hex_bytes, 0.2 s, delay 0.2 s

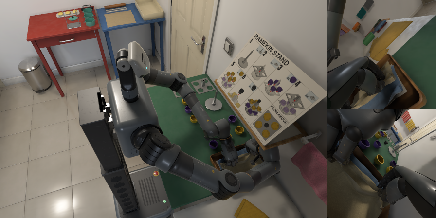R 482 1091 589, 25 97 7, -35 3 93, 0, tips 17 45 121, 24 57 124, 6 56 123, -13 52 121. L 338 1099 534, 15 99 -1, -34 6 94, 0, tips 16 -44 121, 24 -57 124, 6 -58 124, -13 -52 121. Base. Camera 1148, -1 77 64, 100 1 0

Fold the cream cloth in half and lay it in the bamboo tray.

80E8267FF821808880FFF80080080080080080080080080080080080080F85C7FE80D806865FFF800800800800800800800800800800800800800800800
